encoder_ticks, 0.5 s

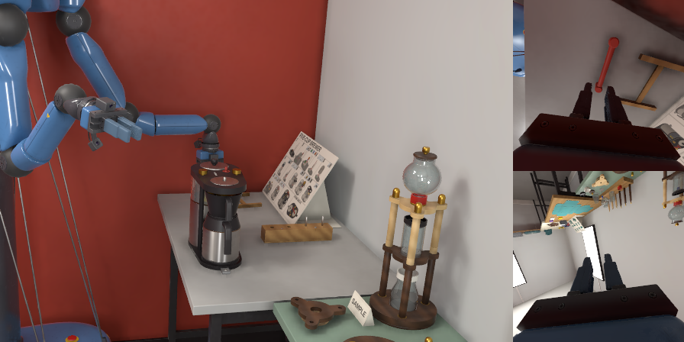R joints 30 -1 138 0 -59 0, 508 -463 469, 85 -49 -21, 50 87 0, 23. L joints 27 22 68 3 -90 -83, 523 427 93, 3 -5 -100, 83 56 0, 26. Torso joints 767. Base. Camera 937 -1744 781, -10 96 -28, 99 13 7
2392,2040,3614,2053,1378,2044,23,2353,2301,2826,2082,1018,1103,26,767,0,0,2048

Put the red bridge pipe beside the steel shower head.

2392,2040,3614,2052,1379,2045,23,2372,2332,2706,2050,1106,1027,26,767,0,0,2048
